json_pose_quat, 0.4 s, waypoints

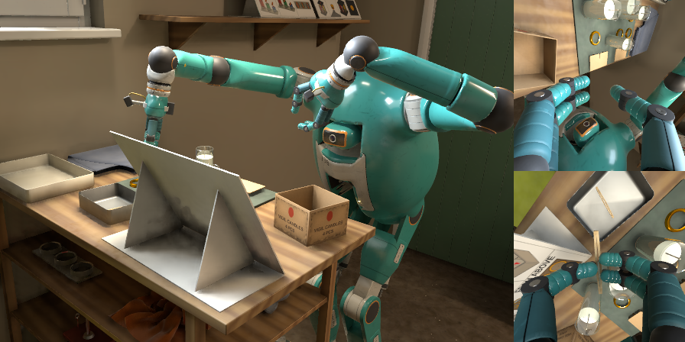R 683 -197 183, 17 -5 -98, -54 -84 -5, 2, tips 0 -11 129, 12 8 130, -12 8 130. L 441 117 302, -5 -71 -70, 12 -70 71, 26, tips 0 23 145, 12 -21 147, -12 -21 147. Base. Camera 1279 912 546, -63 -71 -32, -76 65 4
{"right": {"position": [0.683, -0.197, 0.183], "rotation": [0.001, 0.955, -0.282, 0.089], "gripper": 0.002, "thumb": [0.000, -0.011, 0.129], "index": [0.012, 0.008, 0.130], "middle": [-0.012, 0.008, 0.130]}, "left": {"position": [0.441, 0.117, 0.302], "rotation": [0.386, 0.920, 0.046, -0.045], "gripper": 0.026, "thumb": [0.000, 0.023, 0.145], "index": [0.012, -0.021, 0.147], "middle": [-0.012, -0.021, 0.147]}, "base": [0.000, 0.000, 0.000]}

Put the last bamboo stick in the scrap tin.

{"right": {"position": [0.754, -0.267, 0.150], "rotation": [0.002, 0.978, -0.120, 0.171], "gripper": 0.000, "thumb": [0.000, -0.009, 0.128], "index": [0.012, 0.006, 0.130], "middle": [-0.012, 0.006, 0.129]}, "left": {"position": [0.441, 0.116, 0.302]}}
